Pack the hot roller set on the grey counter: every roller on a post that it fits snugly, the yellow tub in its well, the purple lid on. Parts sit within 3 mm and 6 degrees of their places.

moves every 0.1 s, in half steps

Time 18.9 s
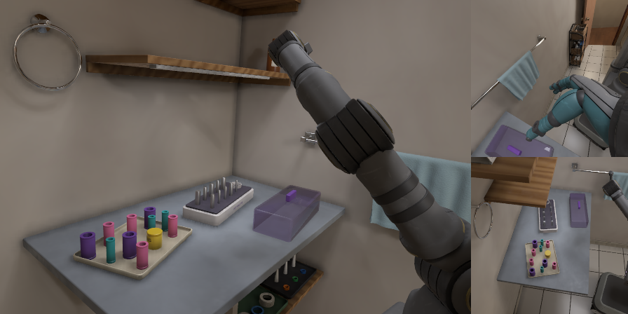C514 R560517453522561576583529453081t513490603i518589604m503590605e544519362

R501500502
B503498502
B511491509
B522483518
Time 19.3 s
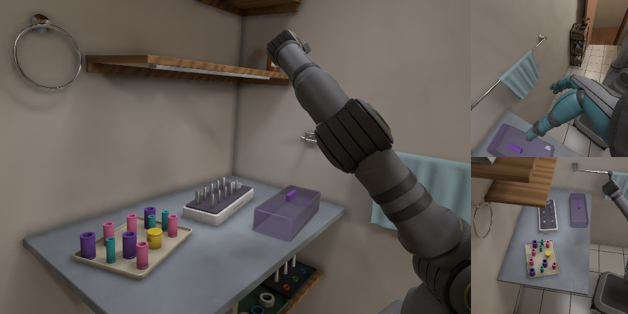C514 R558517455521561577584529455081t513490603i518589604m503590605e544519363

B533474526
B542468533
B549463538
B553461541
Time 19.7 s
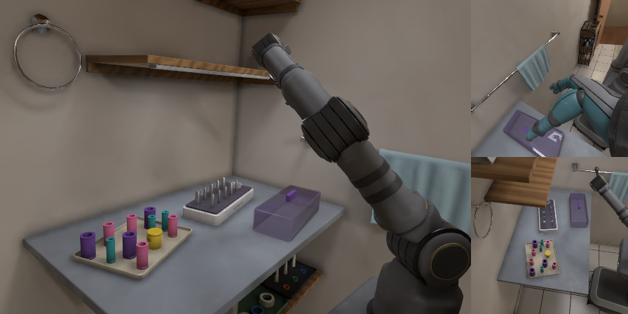C514 R547517474513561578588529463081t513490603i518589604m503590605e542519378

B554461541
B551463540
B545466536
B537471530
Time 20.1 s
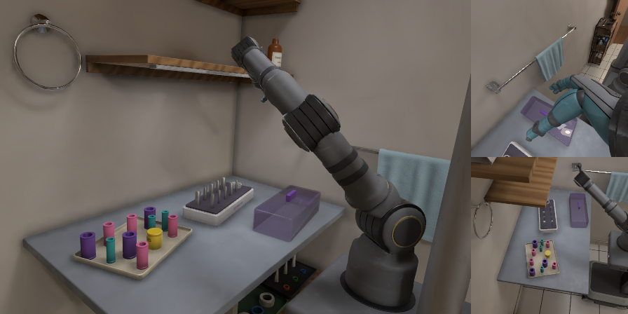C514 R532517493505561579592529472081t513490603i518589604m503590605e537519397

B528478522
B517487513
hold
hold
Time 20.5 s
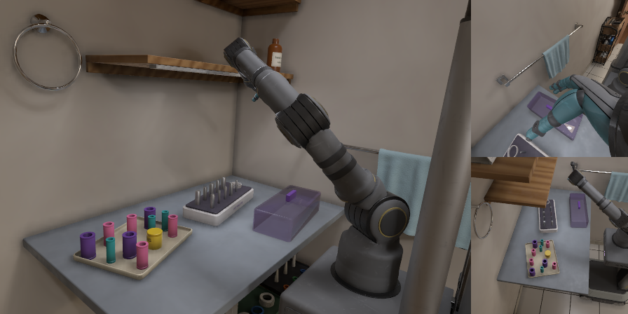C514 R527517498502561579593529475081t513490603i518589604m503590605e535519405

hold
hold
hold
hold
R502506508497498499500
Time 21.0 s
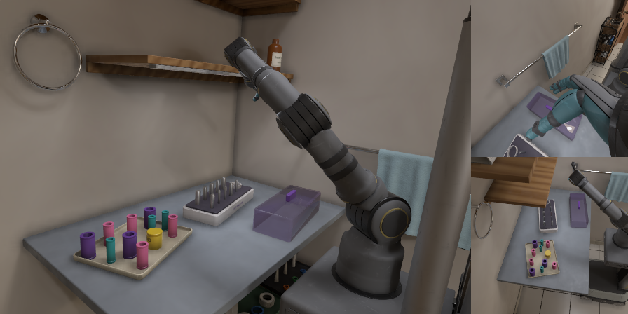C514 R527517497502561579592529475081t513490603i518589604m503590605e535519405

R503518519495496496500
R507536533489492492500e506494515
R507554546484488488500e510490522
R508574557479480486500e515486528
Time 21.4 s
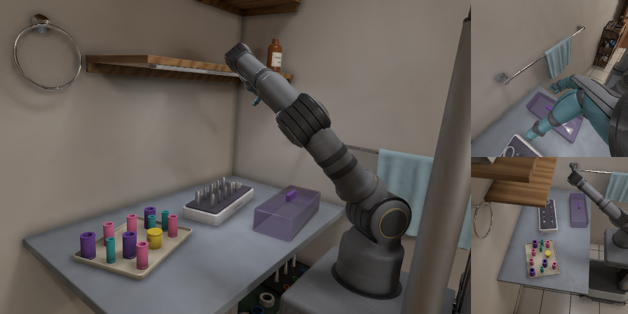C514 R528522501502565576594525477081t513490603i518589604m503590605e535518407

R503590564474474482500e517486532
R497608565472464481500e522484536
R485618561471456480500e527480537
R471626552469446481500e531478536
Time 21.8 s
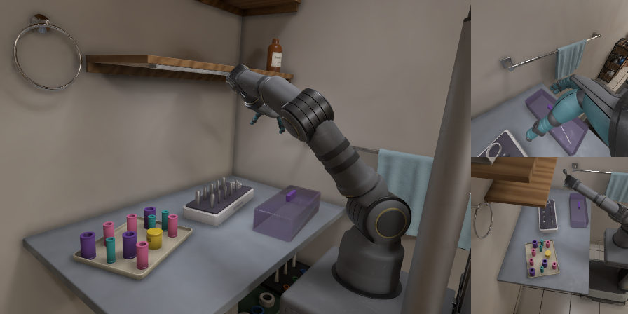C514 R528538511497575566599512491081t513490603i518589604m503590605e538516412

R452624538470438482500e535476535
R432620521473428483500e540476531
R411608503477420487500e544474526
R392592482482414492500e547474520
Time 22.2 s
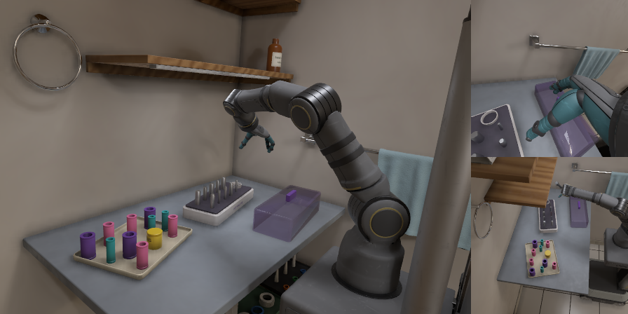C514 R518558515484585550597503525081t513490603i518589604m503590605e543513418

R377570462486410496500e549474514
R369550444492408498500e549474510
R368528429496410502500e548476504
R373510417502414504500e545476498
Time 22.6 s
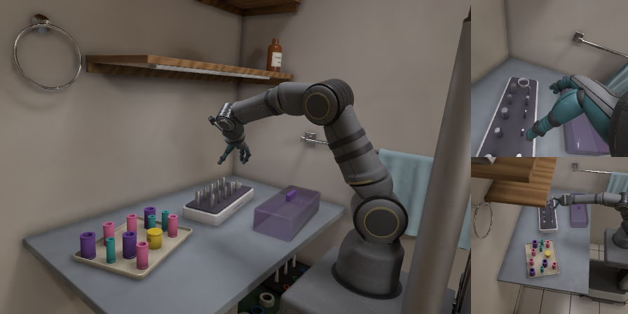C514 R498568508466589532573504568081t513490603i518589604m503590605e551509420

R381496412505422504500e541480496
R396486413507430505500e536482494
R413482420509440504500e530486493
R433482432506452503500e524490494
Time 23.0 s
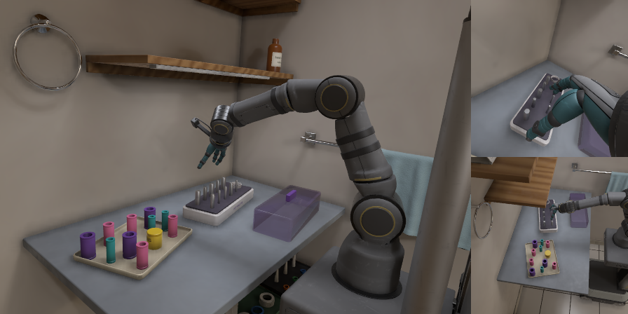C514 R480567493454587518541502591081t513490603i518589604m503590605e556506419

R454486450506466503500
R475490470
hold
hold
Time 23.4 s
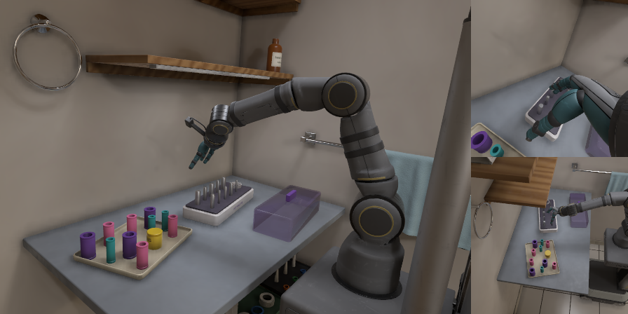C514 R474565487451586514527500596081t513490603i518589604m503590605e559505418

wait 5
R502500504
hold
hold
R480510497t500505501i500495501m500494500
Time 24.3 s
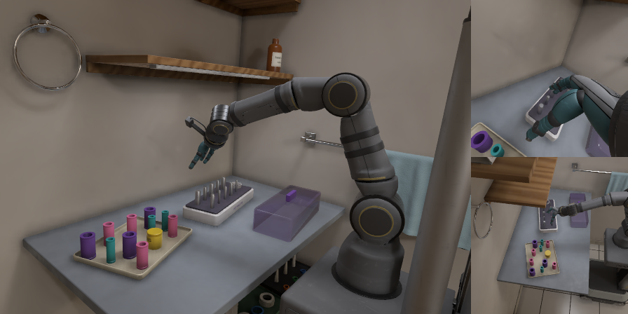C514 R474565487451586514527500596081t513490603i518589604m503590605e559505418

R456520490500498500500t500511501i500489501m500489500
R421540481t500511501i500488501m500488500
R397554474t500512500i500489500m500488500
R382570471t500506500i500498500m500496500
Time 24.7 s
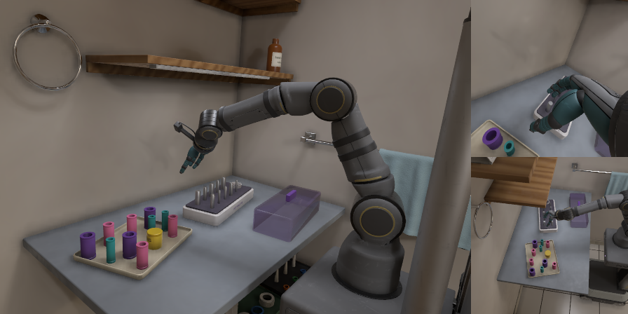C514 R464570484451586513526500597062t513502605i518576606m503577605e551509420

R381578469500498500500t500511500i500494500m500496500
R391584471t500502500i500499500
R407586476t500503500i500497500m500495500
R429584482t500505500i500497500m500498500
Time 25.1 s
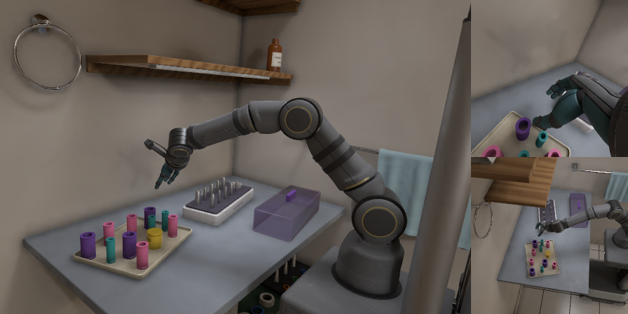C514 R446583479451586513525500597052t513508605i518572606m504572605e536520422

R450578488t501521497i500487499m500494499
R469566494t500500499i500498500m500498500
R484552495t500494500
R493534499
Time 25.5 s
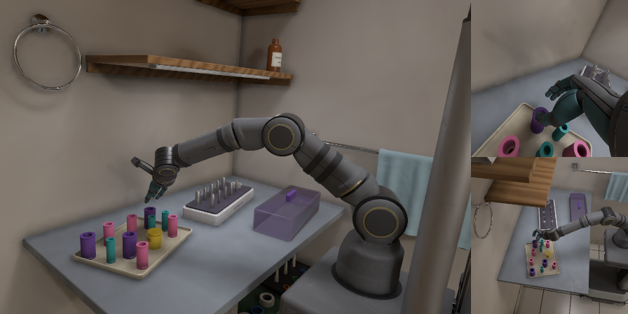C514 R439594478451586513525500597041t513514604i518567606m504569605e528529422

hold
R501506502
hold
hold
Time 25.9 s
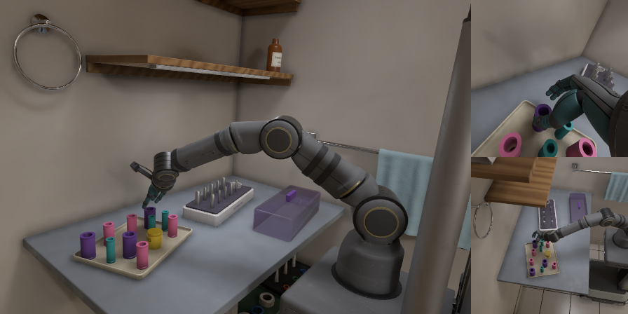C514 R439597478451586513525500597047t513509604i518569606m504569605e528530422

hold
R503510501
R503522501t500503500i500497500m500497500
R502532499t500506500i500495500m500495500
R502536499m500495500
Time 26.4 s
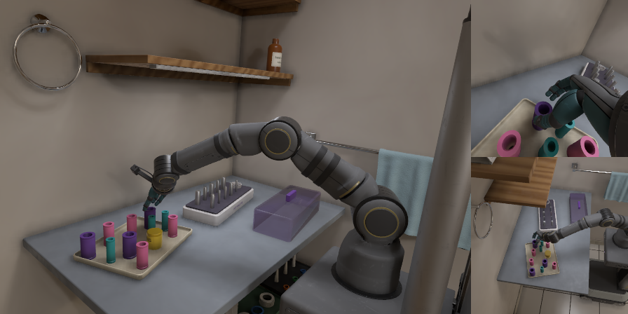C514 R439599477451586513525500597043t513512604i518567606m504567605e527531422

R502534499t500505500i500495500m500495500
R503530501t500504500i500494500m500495500
R501520502t500504500i500494500m500495500
Rt500504500i500494500m500495500
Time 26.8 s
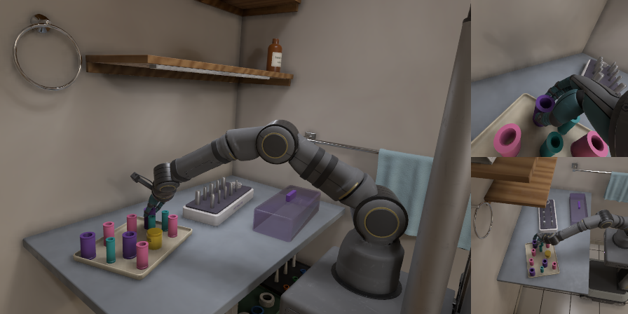C514 R439604477451586513525500597032t513516605i518561606m504561605e526533422

Rt499500500i500498500m500499500
Rt500505499i500496499
Rt500510498i500494498m500499499
Rt501513498i500492498m500497499
R501490502t500511498
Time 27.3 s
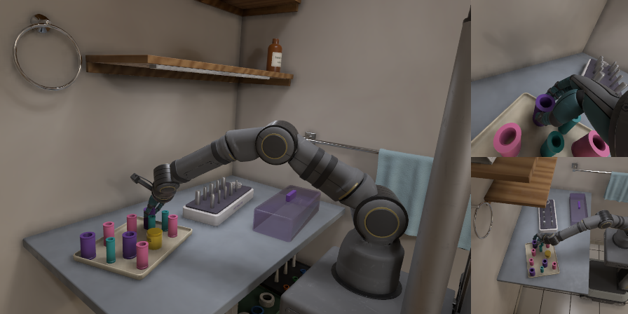C514 R439605477451586513525500597030t513517604i518560605m504560605e526533422

R501472502t500511498i499491498m500496499
R504446503
R508418507t501511498
R523402517500504500500e535454510
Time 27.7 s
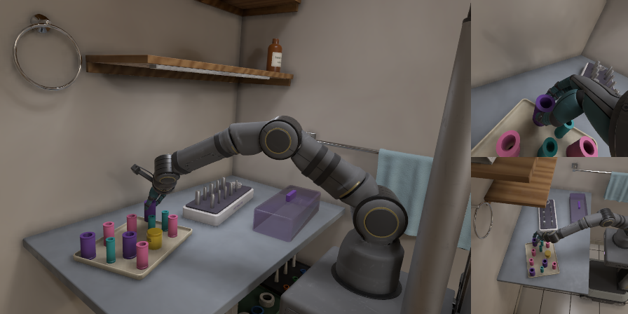C514 R440596478451586513525500597030t512517604i518559605m503559605e527530422

R544396535500508500500
R565404553500512500500
R582414567500514500500
R593430574500516500500
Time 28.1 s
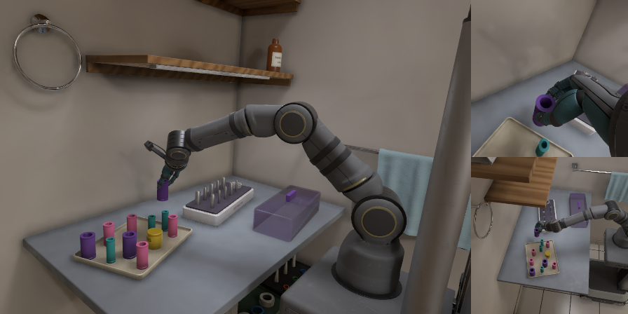C514 R450582486451586516531500595030t512517604i518559605m503559605e535521424

R598442579500516500500
R597456577500516500500
R589468572500516500500
R580482563500514500500
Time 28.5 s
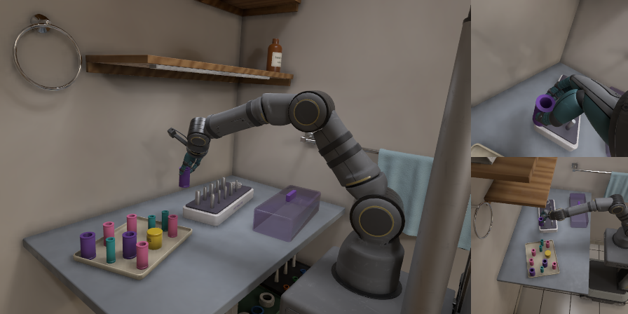C514 R465574498453586520539500592030t512517604i518559605m503559605e543515426

R568496554500512500500
R553510544500510500500
R537520530
R522522520500504500500
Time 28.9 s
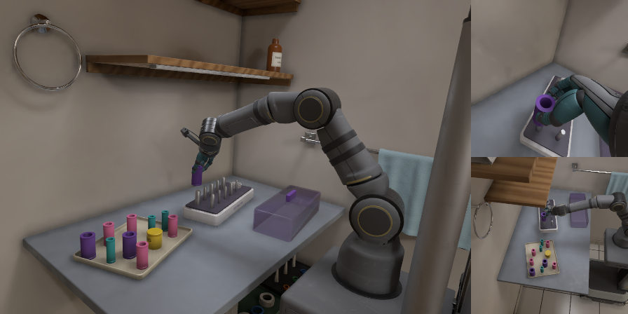C514 R473576505454586523544500590030t512517604i518559605m503559605e546513427

hold
R505508504t502512498
hold
hold
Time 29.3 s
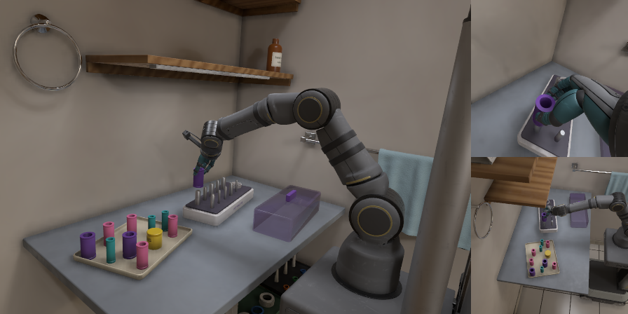C514 R474578505454586523544500590030t513517605i518559605m503559605e546513427

hold
R501512502499500498500
R501524502496500497500
R501538502
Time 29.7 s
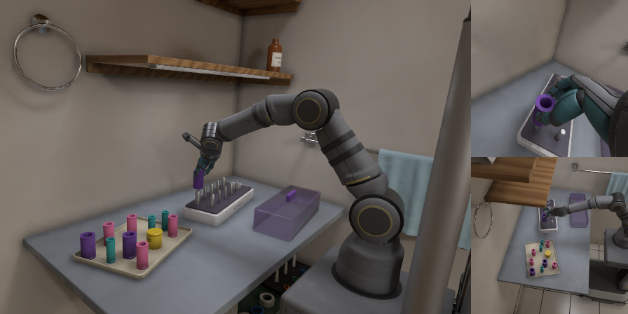C514 R474580505455586522544500590030t513517605i518559605m503559605e546514427

R501546502
R501554502
R501558502
R501554502
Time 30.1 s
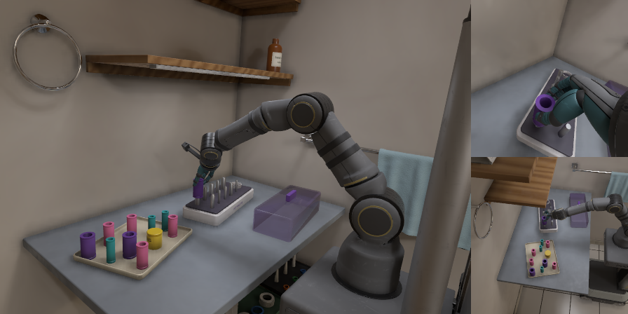C514 R474588505455587522544501590030t513517605i518559605m503559605e543516428

R501548502t501509499i500494499m500498500
R501534502t500503500i500498500m500499500
R500522500t500499500i500501500m500501500
Ri500501500m500502500
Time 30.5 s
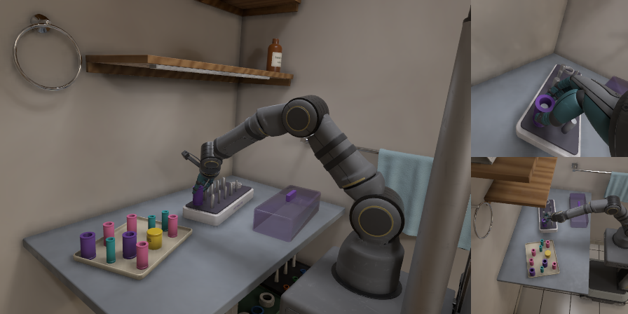C514 R474594505455587522544501590033t513515605i518560606m503560605e541518429

Rt500499500i500502500m500502500
Rt500498500i500503500m500503500
Rt500495500i500506500m500506500
hold
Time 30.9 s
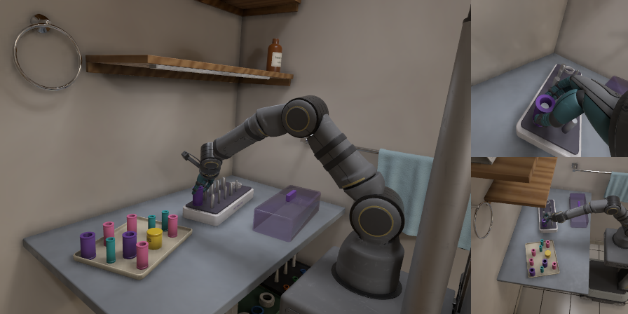C514 R474594505455587522544501590040t513512605i518565606m503565605e541518429

Rt500498500m500504500
hold
R503488501
R502468499t500502500i500499500m500499500
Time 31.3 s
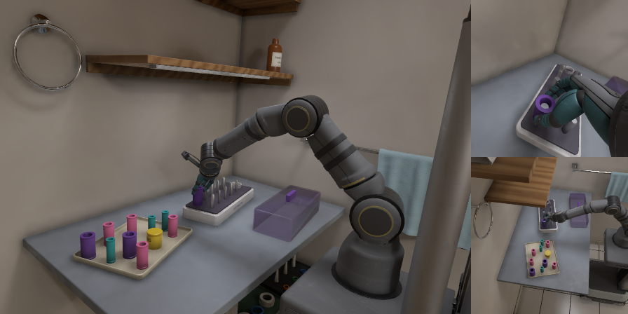C514 R474593505455587522544501590044t513511605i518567606m503567605e541518429

R495450482500496500500
R484440459499492498500
R473450426499484498500
R463468399498478496500e523472467
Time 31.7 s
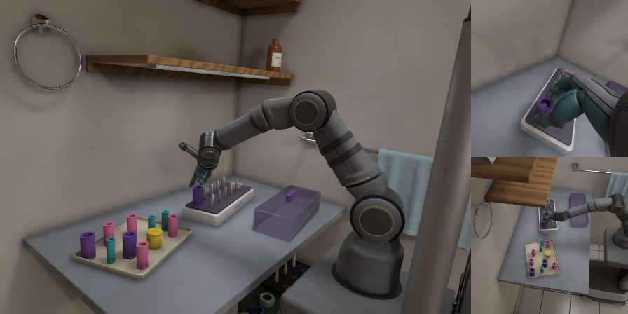C514 R471585498455587519540501592041t513513605i518566606m503566605e544515426

R456492383500474496500e516478466
R456510378500474496500
R457524384500476496500
R463534395498478496500
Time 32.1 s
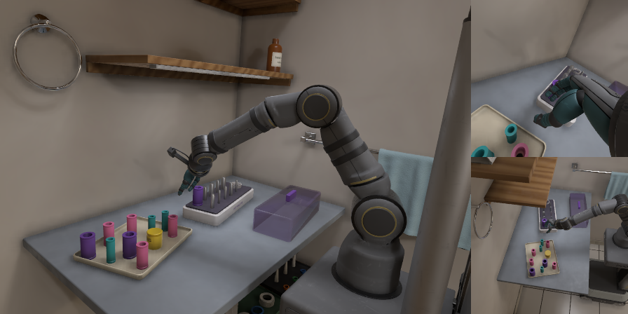C514 R464586479454588513527500596041t513513605i518566606m503566605e546512420

R468540413498482496500
R475544429498484496500
R482542451499488498500
R489540467
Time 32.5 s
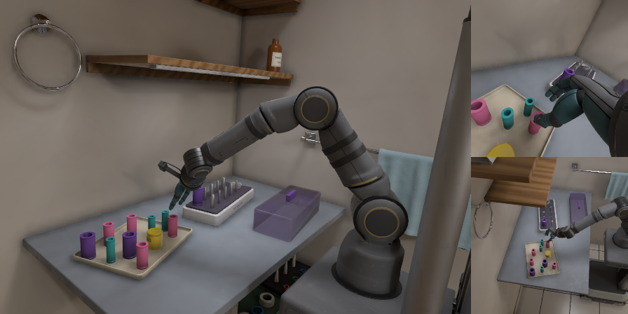C514 R460593468455589509518500598041t513513605i518566606m503566605e544512417

R495530482
hold
hold
hold
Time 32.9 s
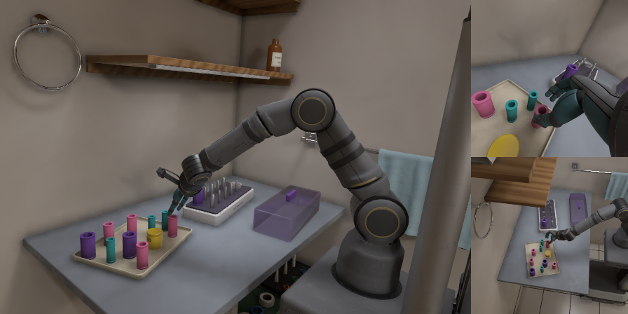C514 R460596466455589508518500598041t513513605i518566606m503566605e542513417

hold
R499512503
R499524503t500503500i500496500m500497500
R499536503t500505500i500494500m500495500
R501538502t500505500i500494500m500495500
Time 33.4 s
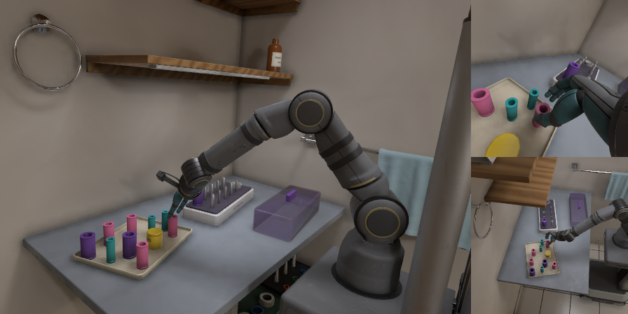C514 R459599466455589508518500598036t513515605i518563606m503564605e540515417

R501536502t500505500i500493500m500495500
R501530502t500505500i500493500m500495500
R501520502t500505500i500493500m500495500
R501512502t499501500i500498500m500495500
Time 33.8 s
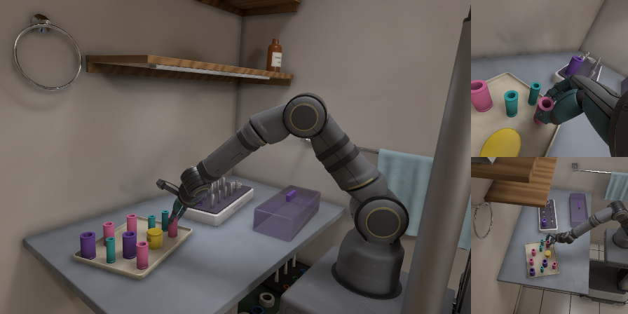C514 R459604466455589508518500598025t513519605i518556606m503557605e538517417

Ri500499499m500495499
Rt500505499i500495499m500499500
Rt500511497i500493498m500500499
Rt501515496i499491498m500499499
